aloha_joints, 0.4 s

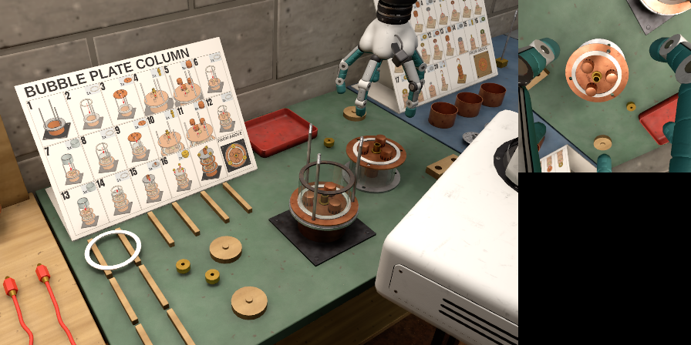R joints 38 24 119 0 37 -22, 417 -284 216, 0 0 -100, 96 -28 0, 136, tips 0 -76 147, 73 -24 146, 45 62 147, -45 61 147, -73 -23 146. Torso joints 814. Base. Camera 38 544 679, 51 -62 -60, -77 -64 0
[0.671, 0.419, 2.077, -0.002, 0.639, -0.383, 0.86, 0.000, -0.076, 0.147, 0.073, -0.024, 0.146, 0.045, 0.062, 0.147, -0.045, 0.061, 0.147, -0.073, -0.023, 0.146, 0.814, 0.000, 0.000, 0.000]

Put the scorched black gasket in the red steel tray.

[0.497, 0.243, 2.245, 0.000, 0.653, -0.209, 0.86, 0.000, -0.077, 0.147, 0.073, -0.024, 0.146, 0.045, 0.061, 0.147, -0.045, 0.062, 0.147, -0.072, -0.024, 0.146, 0.813, 0.000, 0.000, 0.000]
